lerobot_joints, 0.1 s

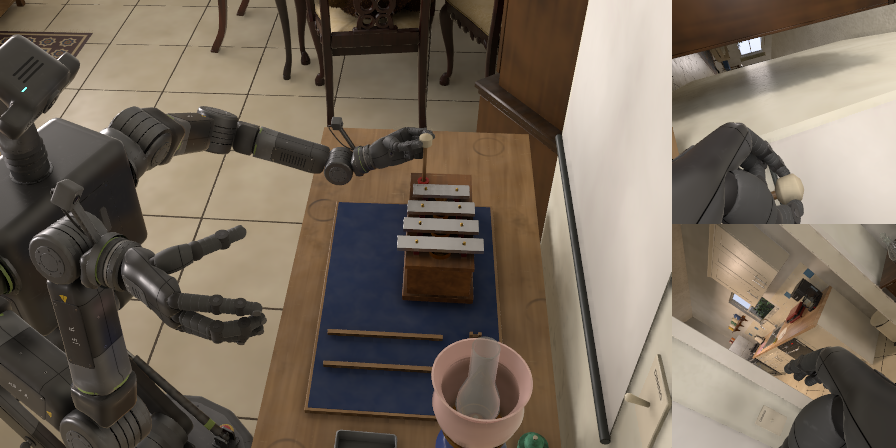R joints 75 6 -10 114 8 -97 106, 542 -138 629, 74 67 2, 67 -74 -7, 96, tips 15 -12 123, 21 106 124, 4 106 125, -13 107 122, -28 104 102. L joints -21 55 16 78 65 38 102, 421 658 233, 84 -28 46, -31 -95 -1, 13, tips 15 -27 124, 15 -66 125, 7 -45 63, -10 -42 56, -22 -42 51. Torso joints 301. Base. Camera 932 -575 1233, -38 62 -68, 87 48 -5
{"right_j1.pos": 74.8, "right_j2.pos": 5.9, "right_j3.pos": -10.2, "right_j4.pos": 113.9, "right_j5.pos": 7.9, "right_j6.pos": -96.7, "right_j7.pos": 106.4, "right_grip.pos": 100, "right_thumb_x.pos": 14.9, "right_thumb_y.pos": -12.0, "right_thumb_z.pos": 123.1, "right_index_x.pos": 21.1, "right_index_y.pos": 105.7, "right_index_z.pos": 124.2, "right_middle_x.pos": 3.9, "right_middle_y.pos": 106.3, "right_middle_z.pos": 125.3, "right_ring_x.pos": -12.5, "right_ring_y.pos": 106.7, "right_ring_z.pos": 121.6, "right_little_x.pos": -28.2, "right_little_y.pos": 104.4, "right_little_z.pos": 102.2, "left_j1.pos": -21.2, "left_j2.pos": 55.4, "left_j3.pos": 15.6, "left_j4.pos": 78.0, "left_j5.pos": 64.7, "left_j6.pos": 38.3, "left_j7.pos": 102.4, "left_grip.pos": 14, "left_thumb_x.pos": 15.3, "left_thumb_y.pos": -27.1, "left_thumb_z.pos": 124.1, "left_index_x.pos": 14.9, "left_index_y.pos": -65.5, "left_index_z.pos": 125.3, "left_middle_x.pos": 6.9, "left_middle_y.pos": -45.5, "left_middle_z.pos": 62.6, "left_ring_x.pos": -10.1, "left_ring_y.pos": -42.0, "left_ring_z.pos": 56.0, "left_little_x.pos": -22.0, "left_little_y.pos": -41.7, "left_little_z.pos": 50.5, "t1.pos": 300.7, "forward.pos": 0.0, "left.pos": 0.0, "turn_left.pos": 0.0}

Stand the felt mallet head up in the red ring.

{"right_j1.pos": 74.8, "right_j2.pos": 6.0, "right_j3.pos": -10.2, "right_j4.pos": 113.9, "right_j5.pos": 7.9, "right_j6.pos": -96.7, "right_j7.pos": 106.4, "right_grip.pos": 100, "right_thumb_x.pos": 14.9, "right_thumb_y.pos": -12.0, "right_thumb_z.pos": 123.1, "right_index_x.pos": 21.1, "right_index_y.pos": 105.6, "right_index_z.pos": 124.3, "right_middle_x.pos": 3.9, "right_middle_y.pos": 106.3, "right_middle_z.pos": 125.3, "right_ring_x.pos": -12.6, "right_ring_y.pos": 106.7, "right_ring_z.pos": 121.6, "right_little_x.pos": -28.2, "right_little_y.pos": 104.3, "right_little_z.pos": 102.2, "left_j1.pos": -18.7, "left_j2.pos": 54.7, "left_j3.pos": 11.8, "left_j4.pos": 74.6, "left_j5.pos": 62.7, "left_j6.pos": 40.9, "left_j7.pos": 104.2, "left_grip.pos": 0, "left_thumb_x.pos": 16.1, "left_thumb_y.pos": -38.0, "left_thumb_z.pos": 121.4, "left_index_x.pos": 16.2, "left_index_y.pos": -54.9, "left_index_z.pos": 122.5, "left_middle_x.pos": 6.9, "left_middle_y.pos": -45.5, "left_middle_z.pos": 62.5, "left_ring_x.pos": -10.6, "left_ring_y.pos": -41.6, "left_ring_z.pos": 56.8, "left_little_x.pos": -21.6, "left_little_y.pos": -41.7, "left_little_z.pos": 50.4, "t1.pos": 300.7, "forward.pos": 0.0, "left.pos": 0.0, "turn_left.pos": 0.0}
